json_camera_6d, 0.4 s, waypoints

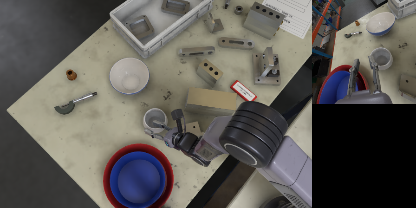R -8 73 856, -65 -23 72, 68 -60 42, 26. Camera 1860, -1 -34 -94
{"arm": {"position": [-0.008, 0.073, 0.856], "rotation": [-0.339, -0.761, -0.553, 0.680, -0.604, 0.416], "gripper": 0.026}}

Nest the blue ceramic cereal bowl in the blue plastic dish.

{"arm": {"position": [-0.009, -0.080, 0.909], "rotation": [-0.199, -0.856, -0.476, 0.834, -0.404, 0.377], "gripper": 0.026}}
